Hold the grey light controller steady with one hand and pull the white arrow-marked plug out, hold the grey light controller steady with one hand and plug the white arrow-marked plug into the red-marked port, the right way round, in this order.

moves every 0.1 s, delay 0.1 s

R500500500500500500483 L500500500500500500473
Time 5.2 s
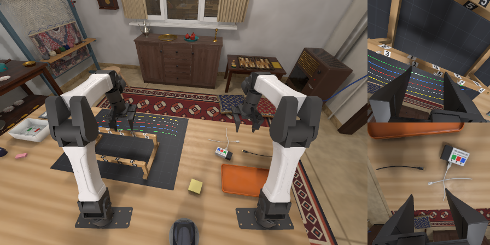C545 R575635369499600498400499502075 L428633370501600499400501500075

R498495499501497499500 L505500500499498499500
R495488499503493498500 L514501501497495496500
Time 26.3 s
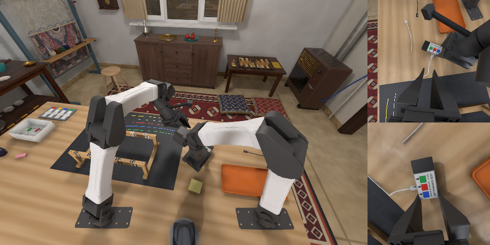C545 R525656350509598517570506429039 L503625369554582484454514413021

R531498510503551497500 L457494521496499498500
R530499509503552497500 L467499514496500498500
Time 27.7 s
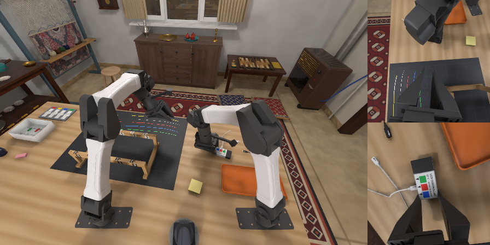C545 R543660358522598501461510409039 L488622376556582484457512411021

hold
R500502499499501500528
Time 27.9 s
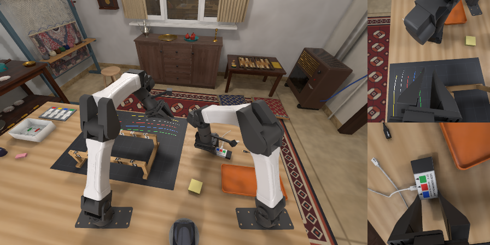C545 R543660357522598501460510409039 L488622376556582484457512411021

R500501501500499500500
R500500501
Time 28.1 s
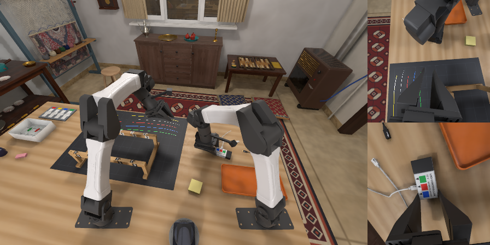C545 R543660358522598502460511409065 L488622376556582484457512411021

R499500498
R495491497499499502500
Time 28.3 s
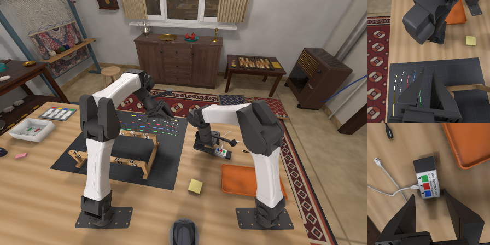C545 R543660358522598502460511409067 L488622376556582484457512411021

R491480496500500504500
R489468495
R487457494
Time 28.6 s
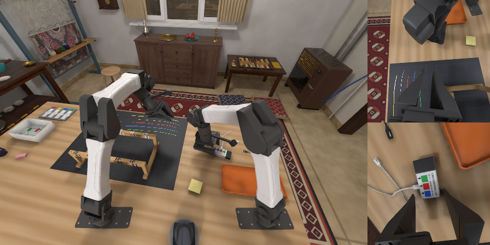C545 R543659358522598501460510409067 L488622376556582484457512411021

R485450493502500504500
R486448489
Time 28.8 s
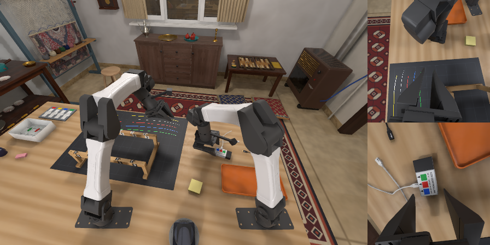C545 R541654358520598502461510409067 L488622376556582484457512411021

R490455487
R494464486
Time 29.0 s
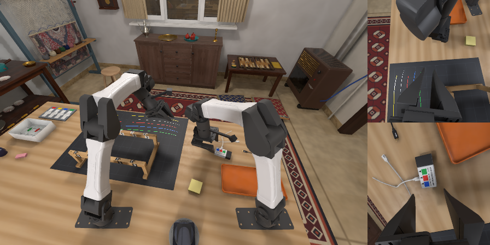C545 R539648358519598504461511408067 L488622376556582484457512411021

R497475487
R499483490
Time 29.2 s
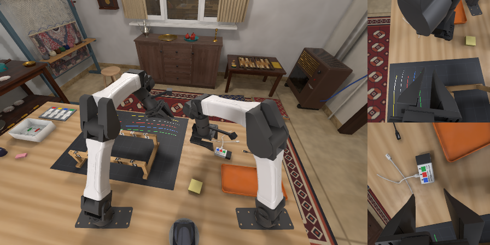C545 R538644356519598504461511408067 L488622376556582484457512411021

hold
hold
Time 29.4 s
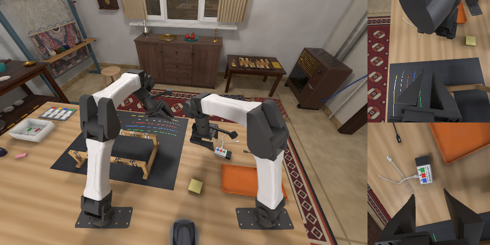C545 R538642355520598502461510408067 L488622376556582484457512411021

hold
hold
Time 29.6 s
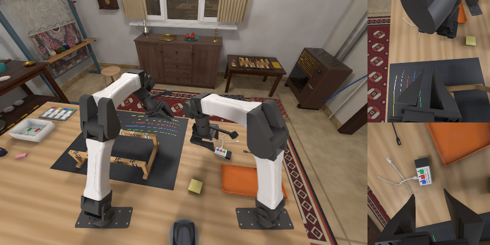C545 R539642354521598501461509408067 L488622376556582484457512411021

hold
hold
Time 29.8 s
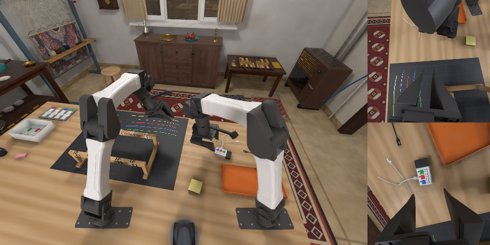C545 R539642354521598501461509408067 L488621376556582484457512411021

hold
hold
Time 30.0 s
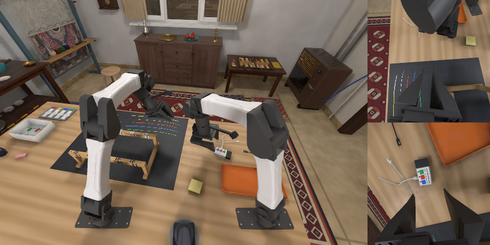C545 R539642354521598501461509408067 L488621376556582484457512411021

hold
hold
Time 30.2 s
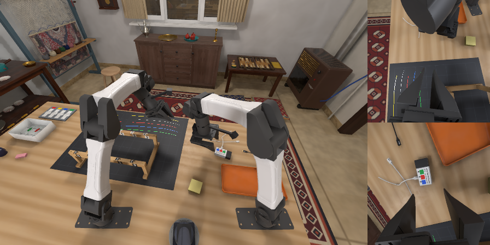C545 R539642354521598501461509408067 L488621376556582484457512411021

hold
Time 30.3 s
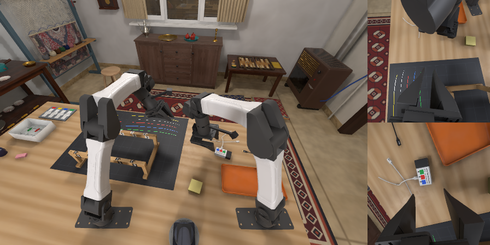C545 R539642354521598501461509408067 L488621376556582484457512411021

hold
hold
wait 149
done
